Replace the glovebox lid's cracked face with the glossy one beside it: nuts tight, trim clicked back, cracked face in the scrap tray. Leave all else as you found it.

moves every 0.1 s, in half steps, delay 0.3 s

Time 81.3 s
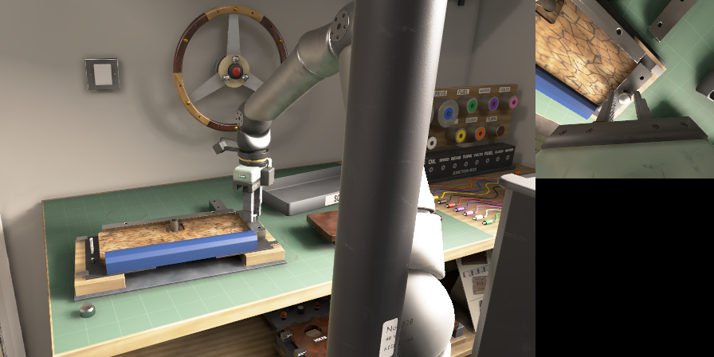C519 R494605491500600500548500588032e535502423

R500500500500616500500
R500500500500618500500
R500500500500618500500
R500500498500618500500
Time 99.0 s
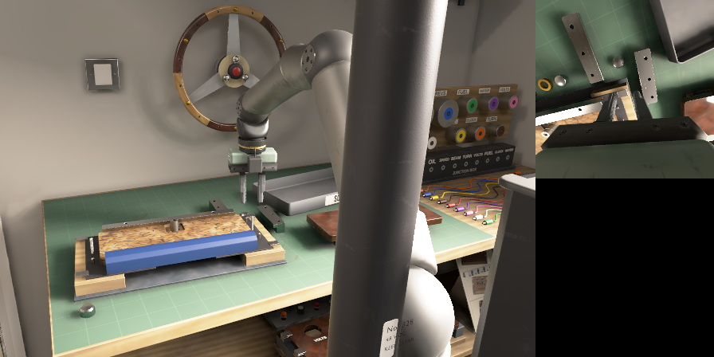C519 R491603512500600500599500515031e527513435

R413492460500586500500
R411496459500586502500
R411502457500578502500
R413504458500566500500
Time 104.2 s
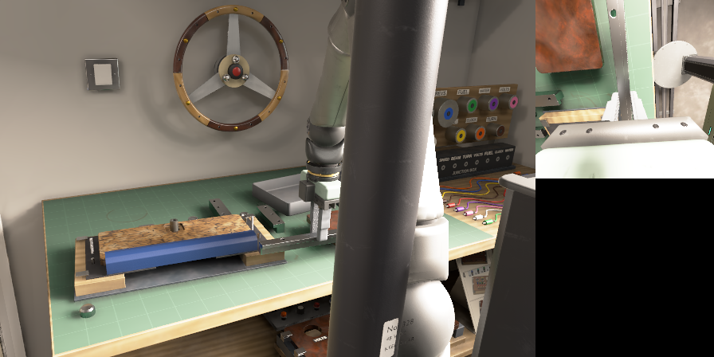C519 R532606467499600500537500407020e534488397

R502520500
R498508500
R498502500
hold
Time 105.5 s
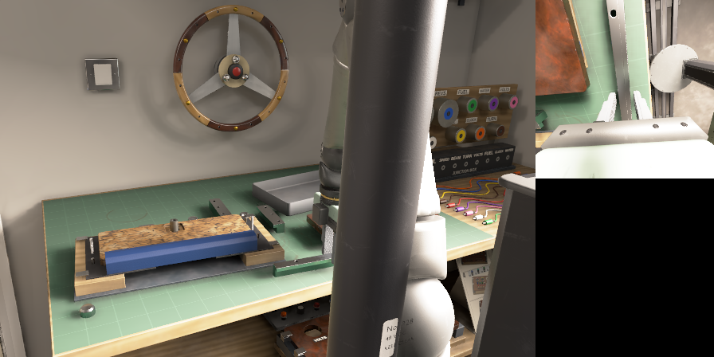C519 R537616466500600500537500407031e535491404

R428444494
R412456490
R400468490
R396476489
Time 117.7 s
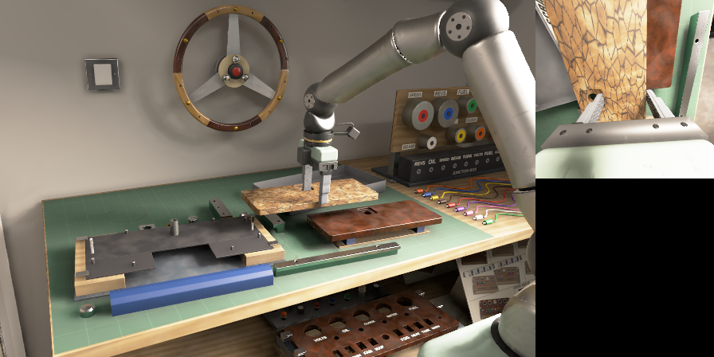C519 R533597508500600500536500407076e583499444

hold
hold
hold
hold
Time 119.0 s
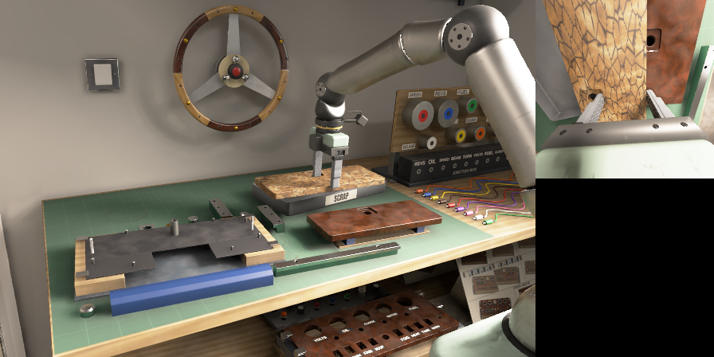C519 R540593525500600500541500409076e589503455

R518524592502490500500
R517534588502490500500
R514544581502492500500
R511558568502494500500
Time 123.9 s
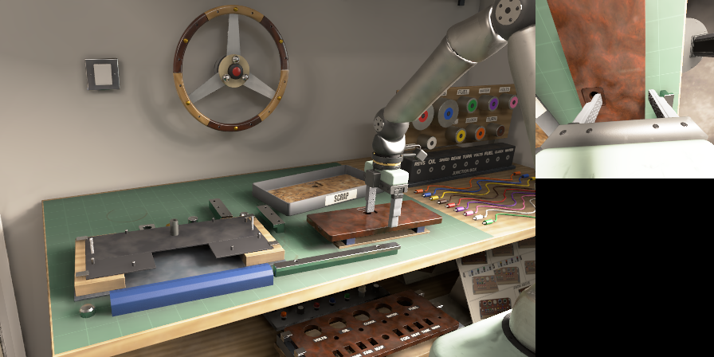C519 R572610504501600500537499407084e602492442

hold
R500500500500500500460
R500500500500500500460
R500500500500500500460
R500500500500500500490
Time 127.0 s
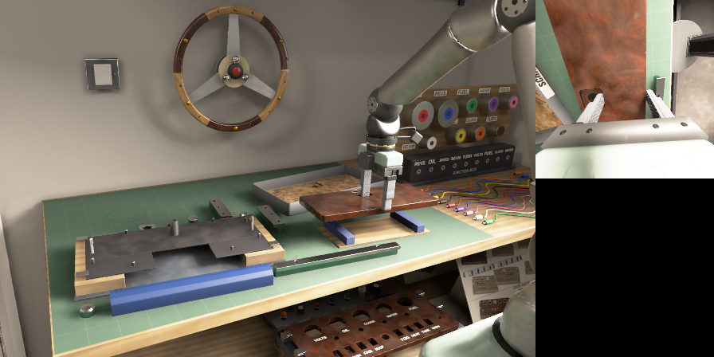C519 R565598500501600499537499407076e600489434

B500562499
B500565500
B500566500
B500565499
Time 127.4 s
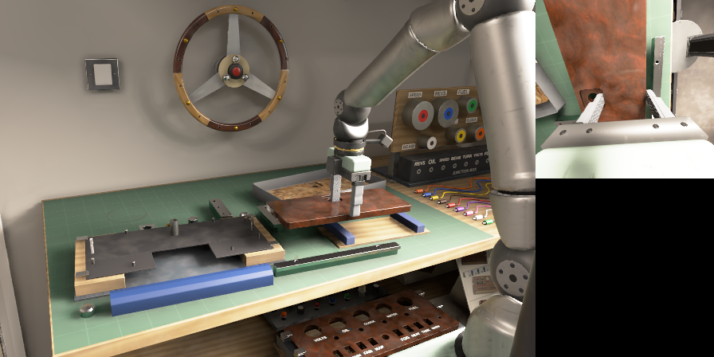C519 R544598490501600499536499407076e580489424

B500561499
B500557499
B500551499
B499544499
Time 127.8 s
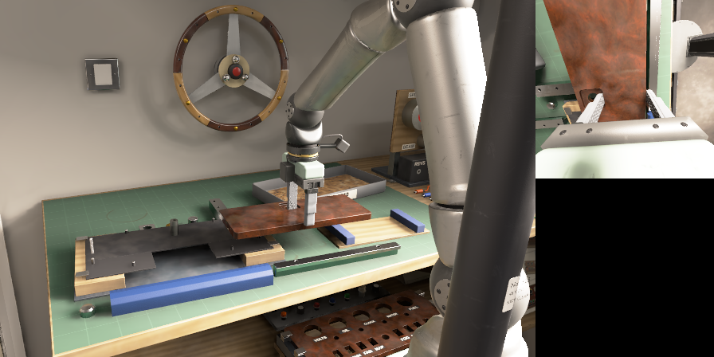C519 R518598477501600499536499407076e554489411

B499536499
B500526500
B500515500
B500505500
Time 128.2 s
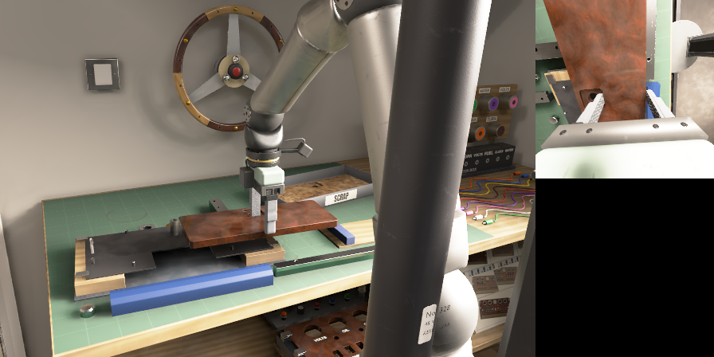C519 R499598467501600499536499407076e533489400

hold
hold
hold
hold
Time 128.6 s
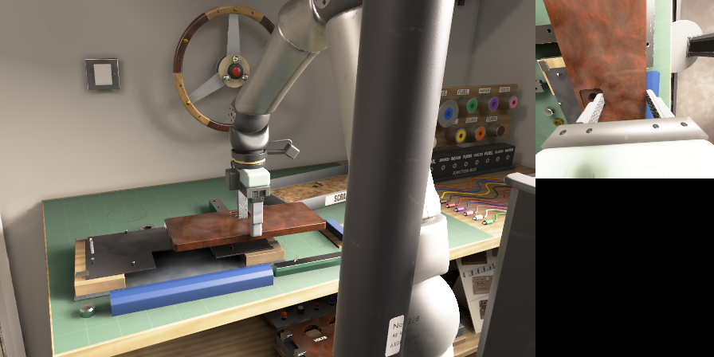C519 R494598465501600499536499407076e526489397

R485496501
R469494503
R445492506
R428488510
R415488512
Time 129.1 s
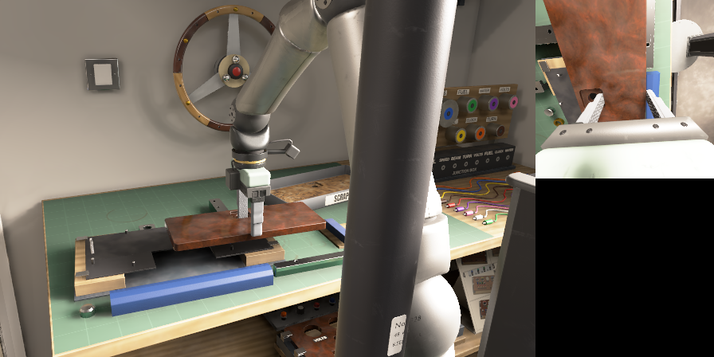C519 R493598465501600499536499407076e526490397

R409490512502498500500
R407494512
R413498511
R435504508
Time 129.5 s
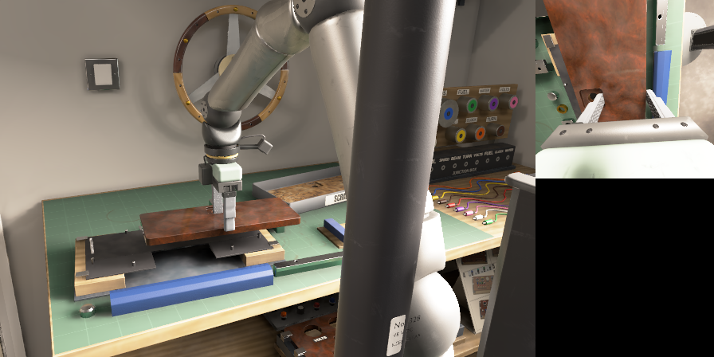C519 R478596467501600499536499407076e520492401

R456510504
R477512503502500502500
R491510502
R500506500
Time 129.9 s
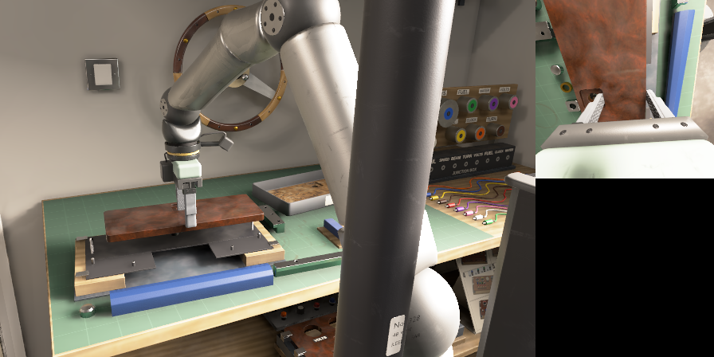C519 R460596469501600500536499407076e510498406

hold
hold
hold
hold
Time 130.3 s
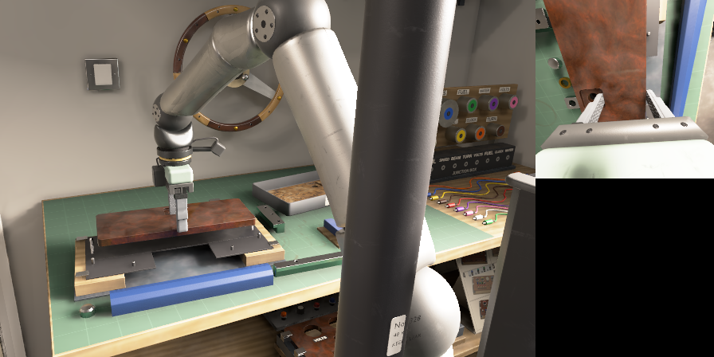C519 R456599469500600500536500407076e508499407

R500500500
R502506500
R502514500
R500520502
R500524502
R500524500
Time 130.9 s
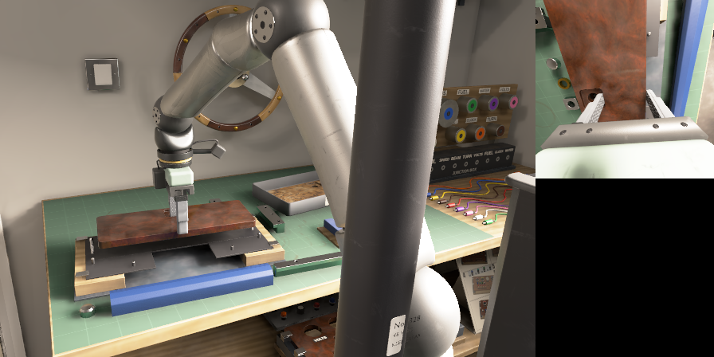C519 R457600469500600500536500407076e508500408

R500524498
R500522498
R500514500
R500506500
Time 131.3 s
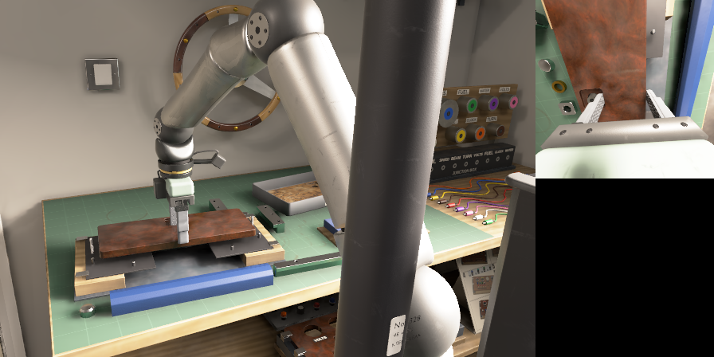C519 R457606470500600500536500407076e507501409

R500502500
hold
hold
R500502500500500500510
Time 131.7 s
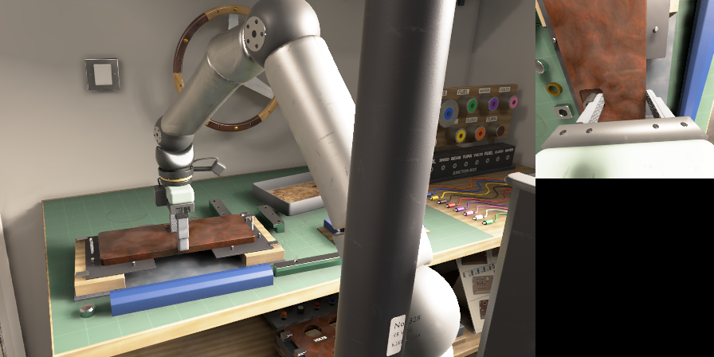C519 R457609469500600500536500407076e505502410

R500502500500500500503
R497500505
R500496502
R500484500
R500474500
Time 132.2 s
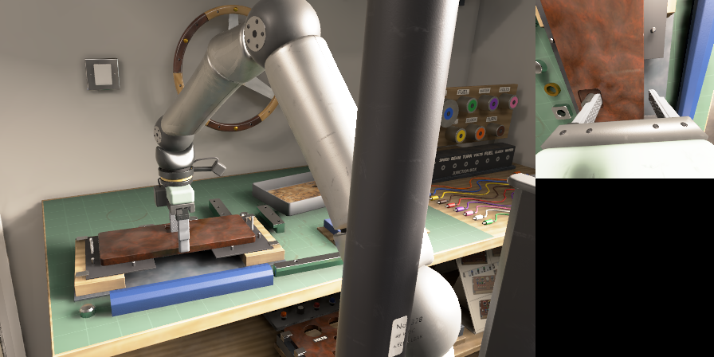C519 R457609469501600500536500407079e505502411

R504466491500500502473
R512468472
R522478448
R530488421
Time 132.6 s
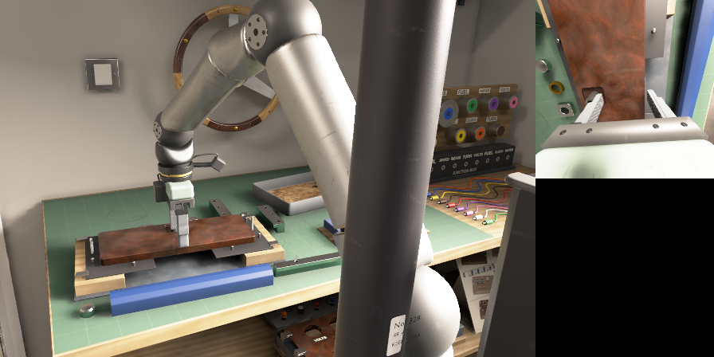C519 R457606469500600500536500407079e506501410

R535498408
R538510404
R534522415
R528530432
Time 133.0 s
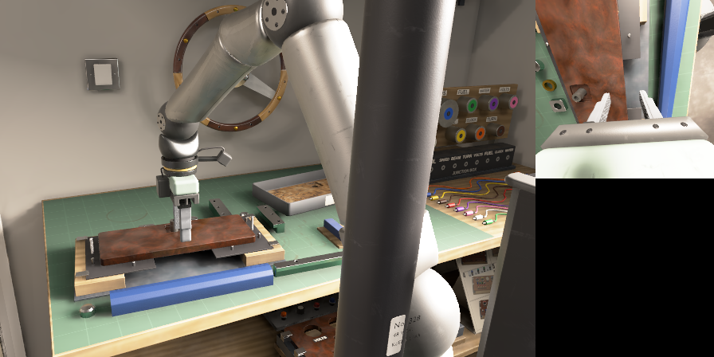C519 R461601458500600500536500407052e512495401

R518532457
R509526477
R504516493
R500508498
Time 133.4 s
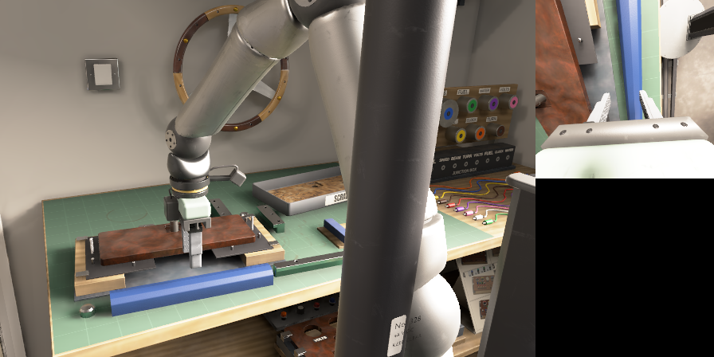C519 R468605440499600500536500407052e519489391

hold
hold
hold
R500510500
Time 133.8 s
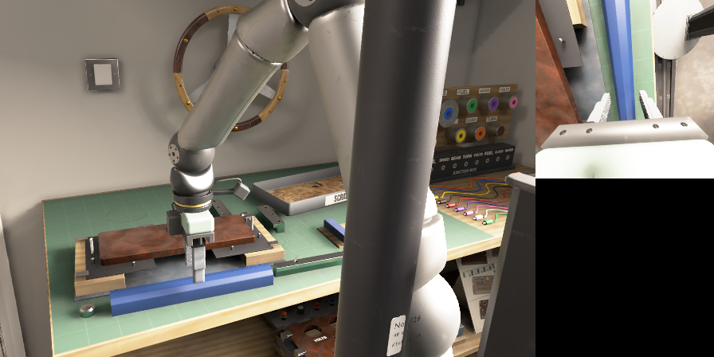C519 R470609437500600500536500407052e518489391

R500520500
R500526500500500498500
R500524502
R500520500
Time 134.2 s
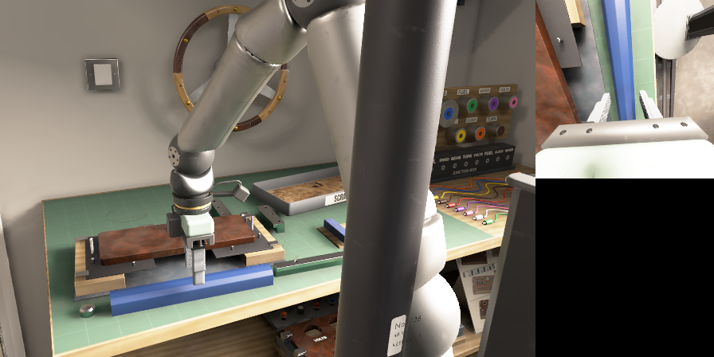C519 R470611437500600500536500407052e518490391

R500512500
hold
hold
R500500500500500500460
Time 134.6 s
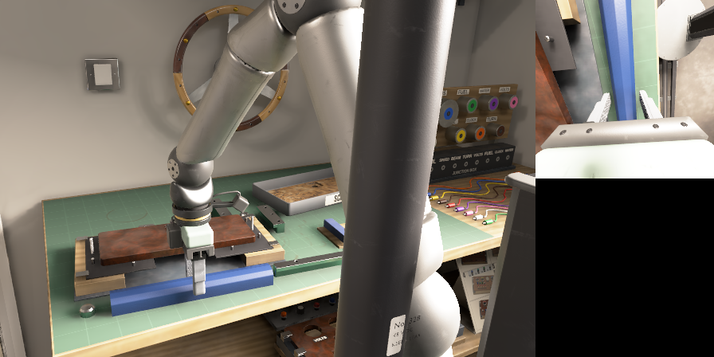C519 R470615437501600500536500407052e515491394

R500500500500500500460
R500500500500500500460
hold
hold
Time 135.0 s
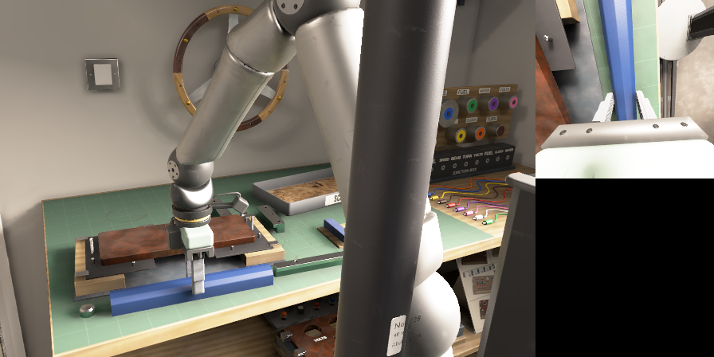C519 R470616437501600500536500407039e514492394

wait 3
R500484502
R499466504
R492444519
R483430537
R474440560
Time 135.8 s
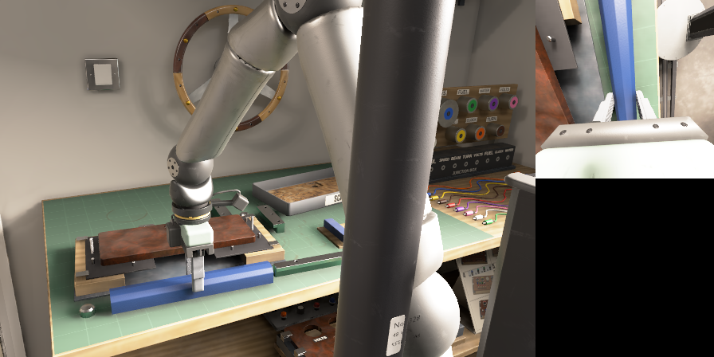C519 R470613437501600500536500407039e515491393

R469460575
R472484570
R480498551
R489508528
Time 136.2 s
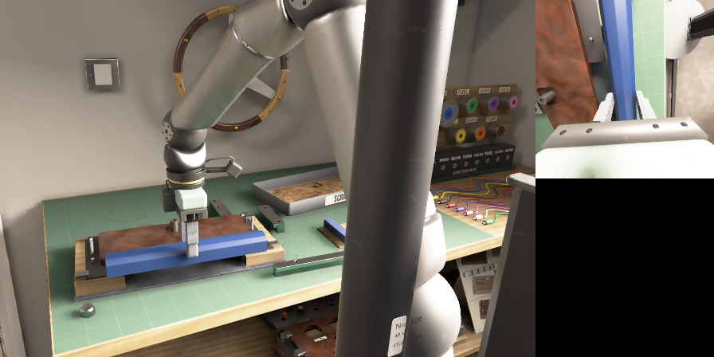C519 R465601447501600500536500407039e517490393

R495512513
R497508503
hold
hold
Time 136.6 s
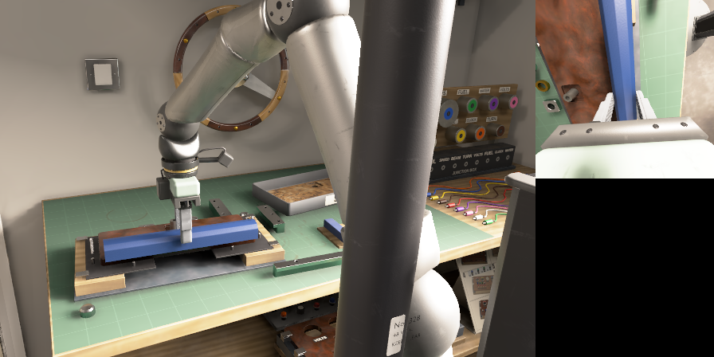C519 R461601457501600500536499407039e512494399

hold
R502502500
R502506500
R502510500
R500510500
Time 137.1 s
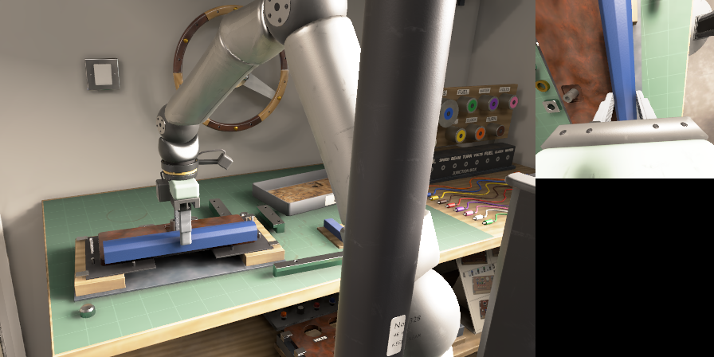C519 R461602457500600500536500407039e512495400

R500508502
R500506502
R500506502
R500506500
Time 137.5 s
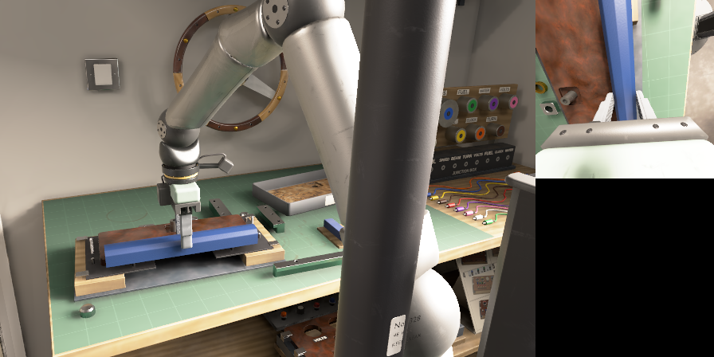C519 R461604457501600500536500407039e511495401

R500508500
R500508500
hold
hold
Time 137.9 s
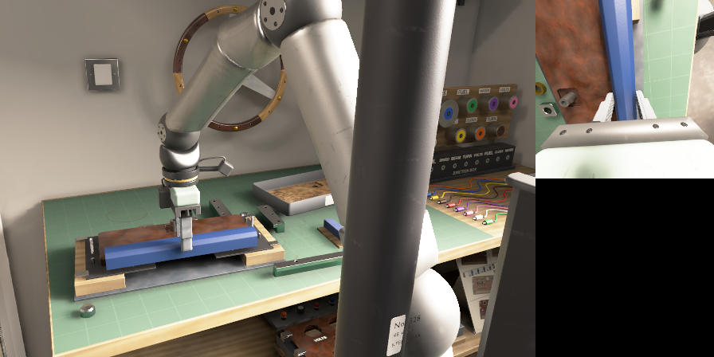C519 R461605457500600500536500407039e511496401

R500500498
hold
R500500500
R500504500
R500510500
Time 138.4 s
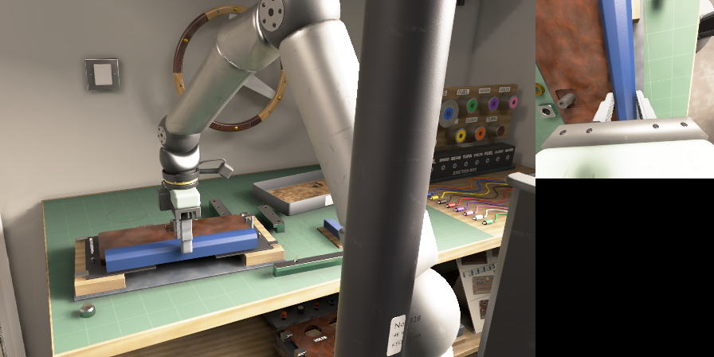C519 R461606457501600500536500407039e510496402

R500514500
R500518500e500504510
R500522500
R500526500
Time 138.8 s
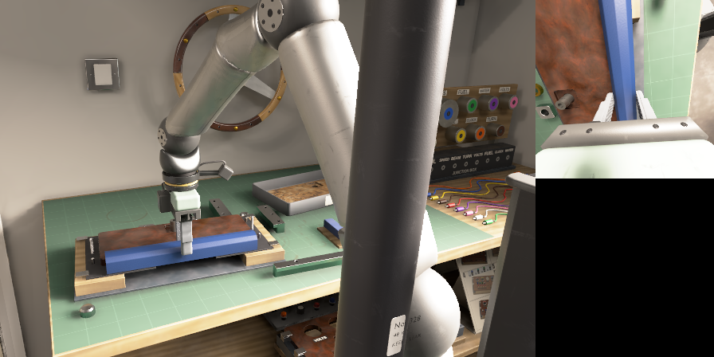C519 R461607457501600500536500407039e510496402

R500526500
hold
hold
R500518500
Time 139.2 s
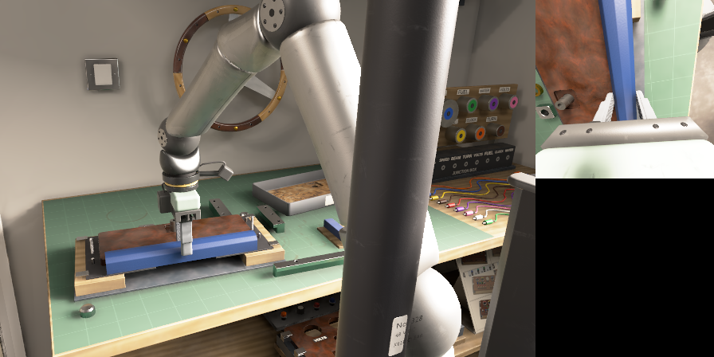C519 R461607457500600500536500407039e510496403

R500510500
R500504500
R500500500
R500498500
R500498500500500500513
hold
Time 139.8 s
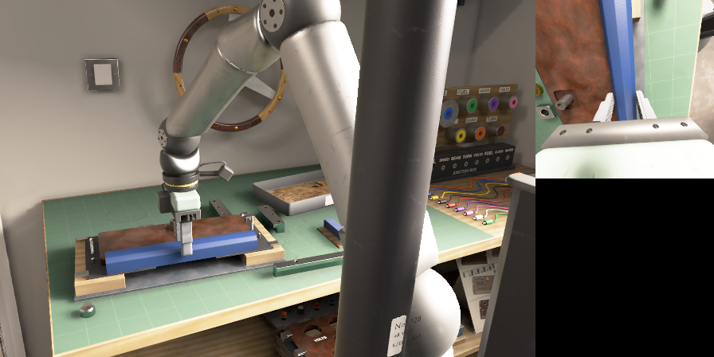C519 R461607457500600500536500407039e510496403

hold
hold
R500498500
R500486500
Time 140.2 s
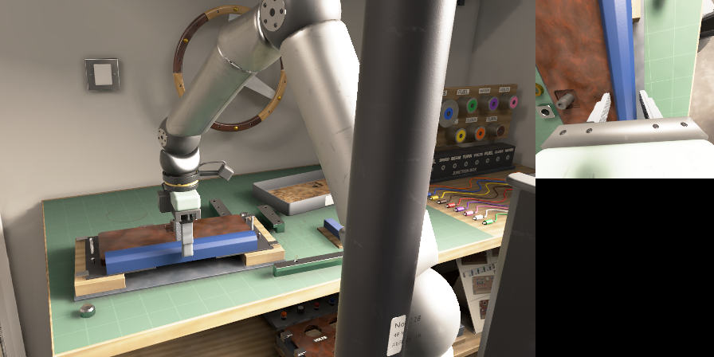C519 R461607457500600500536500407052e511496403

R504472499500500500479
R520470501
R542474505
R570480510
R588486510
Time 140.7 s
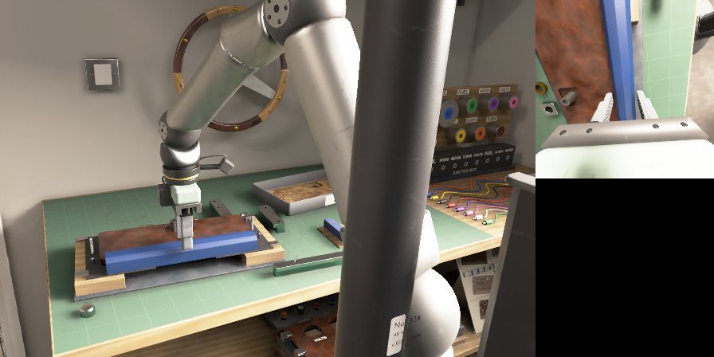C519 R462603457500600500536500407031e512495401

R598494510
R598498510
R598500510
R598502512
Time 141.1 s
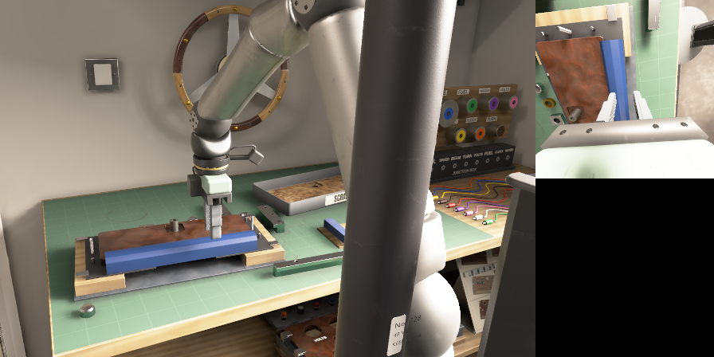C519 R478599459500600500536500407031e520491397

R598504512
R598508510
R598512510
R598514512
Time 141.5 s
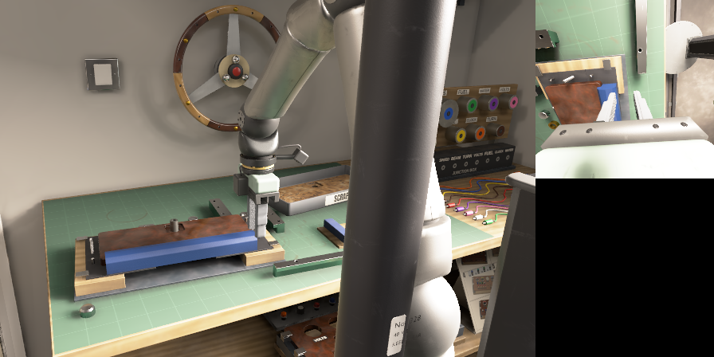C519 R500599462500600500536500407031e528488394

R596520511
R590526510
R572532508
R552534506
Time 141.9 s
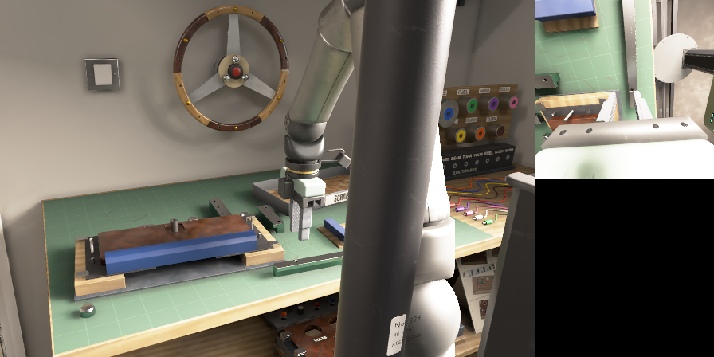C519 R522602464500600500536500407031e534487394

R530528503
R514520501
R502510500
R500504500
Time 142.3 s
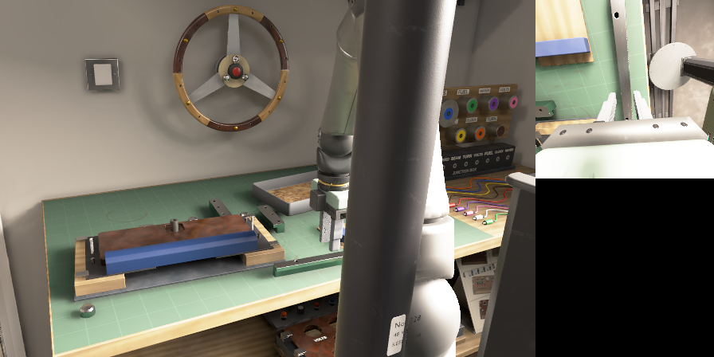C519 R536609466500600500536500407031e537489399

hold
hold
R498506500
R498514500
R500518500
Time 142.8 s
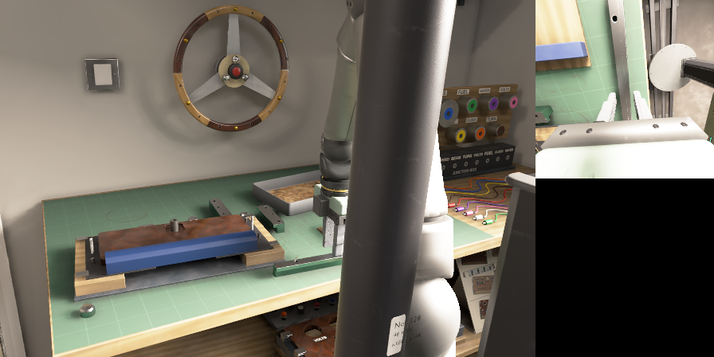C519 R537611466500600500536500407031e537489401

R500518500
R500512500
R500508500
hold
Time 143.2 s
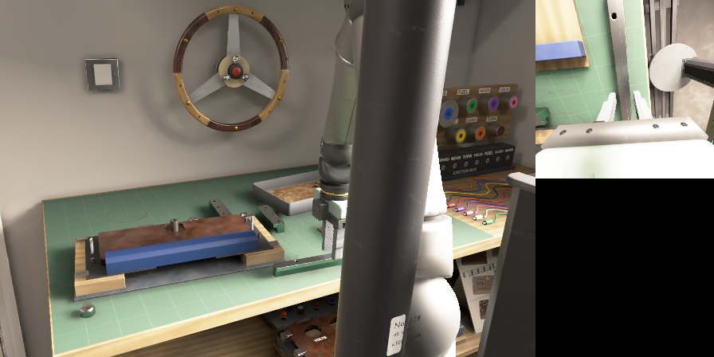C519 R537614466500600500536500407031e536490403

hold
R500500500500500500469
hold
hold
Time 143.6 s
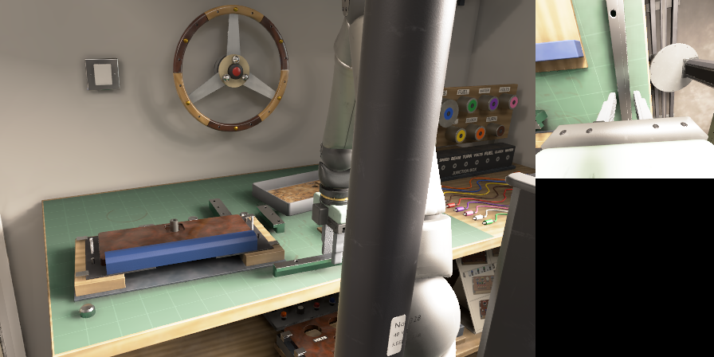C519 R537616466500600500536500407031e536491404

hold
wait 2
R498484500
R493466503
R476450507
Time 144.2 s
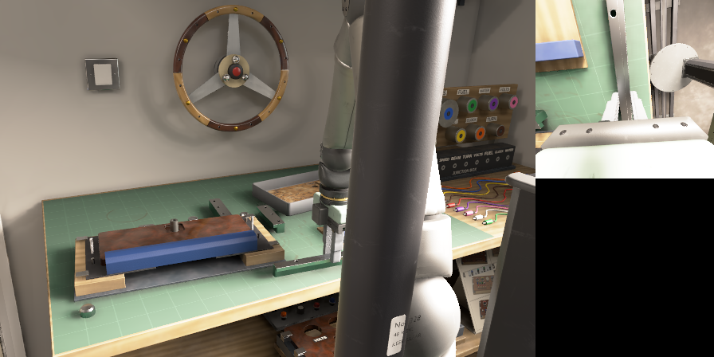C519 R537616466500600500536500407020e536491404

R454440512
R433444516
R417452520
R408464524
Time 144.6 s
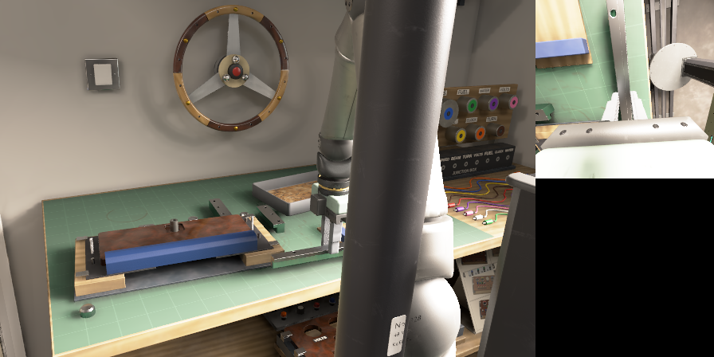C519 R535609466500600500536500407020e536489400

R406472524
R404480523
R404482523
R404486525
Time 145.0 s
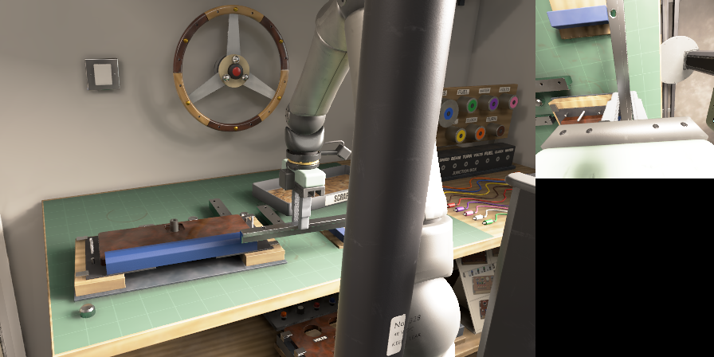C519 R518598470500600500536500407020e532489397

R404490525
R402494525
R404494523
R404498523
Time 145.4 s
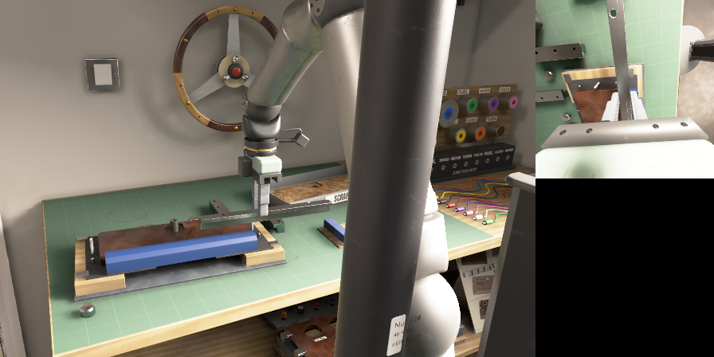C519 R496594476501600500536500407020e525492402

R404500525
R402504525
R404506523e455544537
R406512524
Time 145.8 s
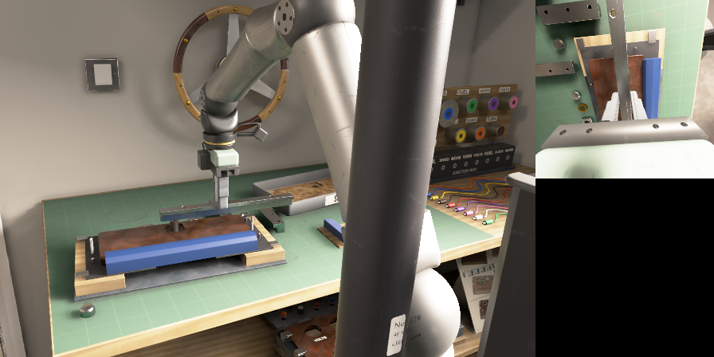C519 R475593481501600500536500407020e515498409

R413518523
R433526516
R461528510
R483524504
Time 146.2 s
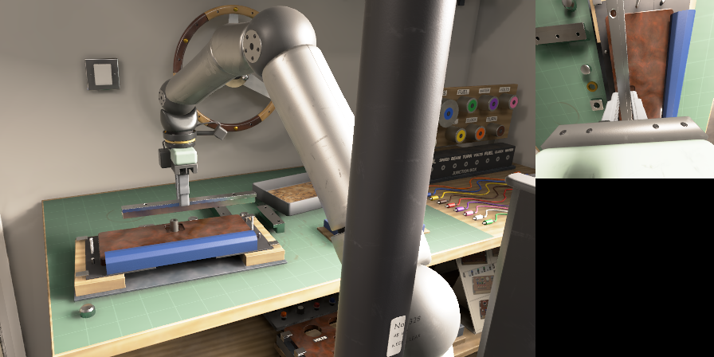C519 R454595487501600500536500407020e503508417

R496516501
R502508500
R502502500
hold
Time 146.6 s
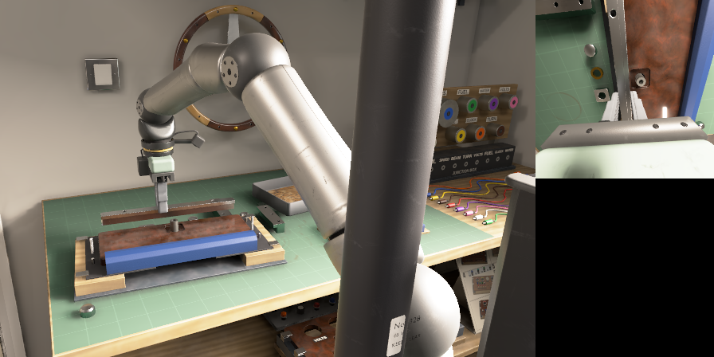C519 R443600489500600500536500407020e497515421

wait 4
R502498500
hold
hold
hold
